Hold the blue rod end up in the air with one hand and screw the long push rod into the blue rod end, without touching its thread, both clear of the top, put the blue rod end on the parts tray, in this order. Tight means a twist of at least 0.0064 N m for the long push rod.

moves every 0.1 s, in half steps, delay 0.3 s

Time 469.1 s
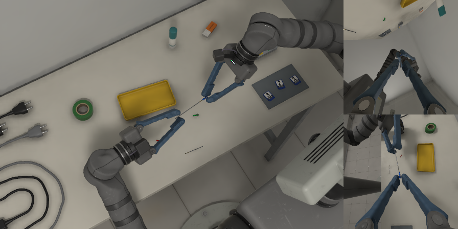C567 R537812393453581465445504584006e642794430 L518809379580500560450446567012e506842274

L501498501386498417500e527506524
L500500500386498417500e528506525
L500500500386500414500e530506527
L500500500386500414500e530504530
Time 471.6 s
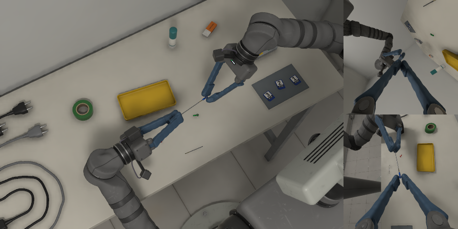C567 R537812393453581465445504584006e642794430 L518809379580501560450555567000e512844280

L500500500612500584500e476492479
L500500500612500584500e478492480
L500500500614500583500e478492483
L500500500615502584500e479492484
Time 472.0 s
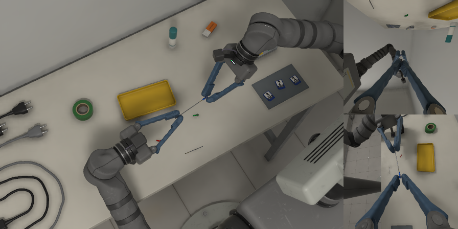C567 R537812393453581465445504584006e642794430 L518809379580501560442476578000e507843276

L500500500615500584500e481492485
L500500500614500586500e482492487
L500500500612500584500e482492487
L500500500612500584500e484492488
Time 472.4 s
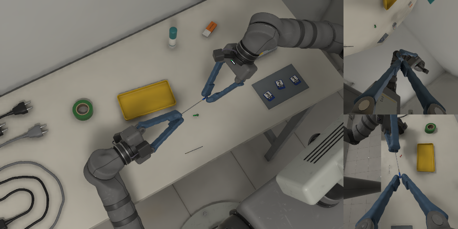C567 R537812393453581465446504584006e642794430 L518809379580501560472412539000e503842273

L500502500615502584500e484492488
L500500500615502584500e485492489
L500500500615502584500e484494491
L500500500612500584500e487494491
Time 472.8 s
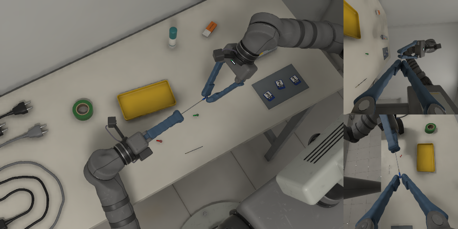C567 R537812393453581465445504584006e643794430 L518809379580501560520405475000e500840271

L500500500614500586500e487494491
L500500500614500586500e488494492
L500500500614502586500e487494494
L500500500612502584500e488494495
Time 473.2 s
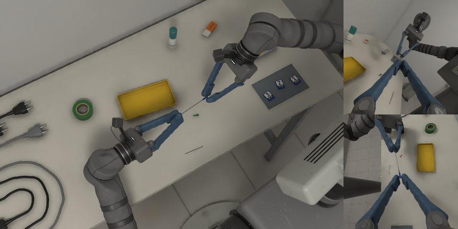C567 R537812393453581465445504584006e642794430 L518809379580501560555461427000e498839269

L500500500612502584500e488494495
L500500500614502583500e490494493
L500500500596502570500e491496495
L500500500559500545500
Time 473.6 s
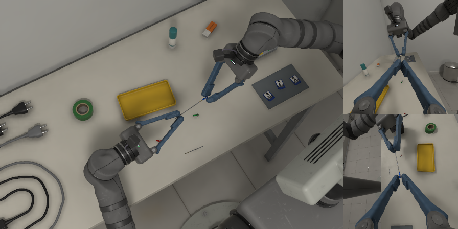C567 R537812393453581465445504584006e642794430 L518809379580501560554542427000e496838268

L500500500525500520500
hold
hold
hold
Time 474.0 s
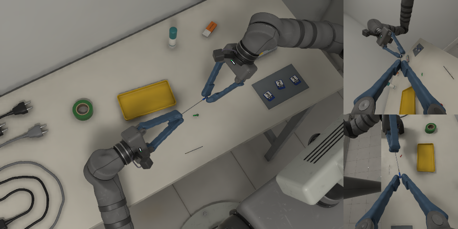C567 R537812393453581465445504584006e642794430 L518809379580500560525590465000e495837267

L500500500500500500510
L500500500500500500506
hold
hold
L500500500494500495500
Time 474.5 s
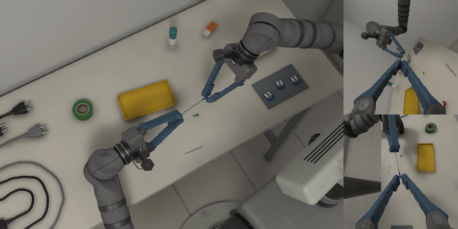C567 R537812393453581465445504584006e642794430 L518809379580501560523592468000e494837267

L500500500463500472500
L500500500428500446500e507504504
L500500500400500426500e509506505
L500500500389500417500e513506506
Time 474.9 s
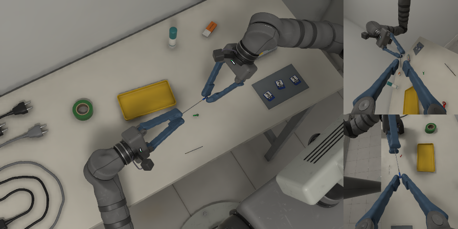C567 R537812393453581465445504584006e642794430 L518809379580501560524591466012e494837267

L500500500388498416500e512506505
L500500500386498414500e512506505
L500500500385498416500e513506506
L500500500385500416500e512506508
